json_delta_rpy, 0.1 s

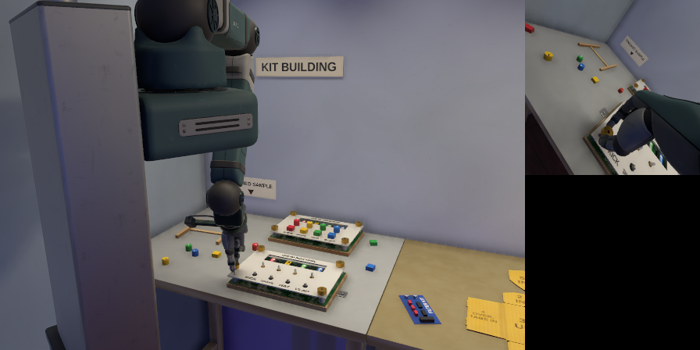R 283 229 65, 0 0 -100, 73 68 0, 8, tips 16 30 124, 16 60 125, 7 45 62. Base. Camera -223 -601 550, 56 79 -26, 81 -58 -1

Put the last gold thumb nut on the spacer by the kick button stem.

{"arm": {"position": {"x": 0.0, "y": 0.5, "z": -1.3}, "grip": 0.00}}
